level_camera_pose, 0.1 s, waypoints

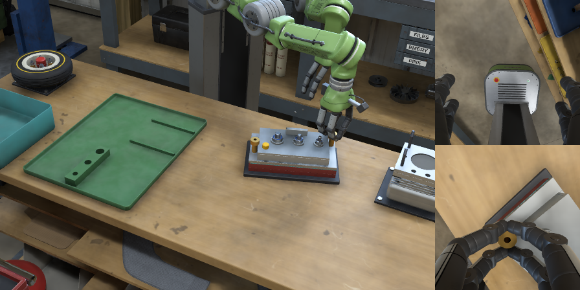R 332 894 1268, 0 100 0, -74 0 -67, 0, tips 19 -6 146, 18 6 145, -18 5 146, -18 -5 146. L 367 930 1579, 0 100 0, -84 0 -54, 126, tips 18 74 147, 18 -74 147, -18 -74 147, -18 74 147. Base. Camera 984, 1 60 80, 100 -2 0
R583724567500600500426500433000t500500500i500500500m500500500r500500500 L592733645500600500416500446126t500500500i500500500m500500500r500500500 B500500500

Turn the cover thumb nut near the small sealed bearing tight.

R583724567500600500404500526000t499530479i500460468m500459467r500541467 L591732645500600500416500446126
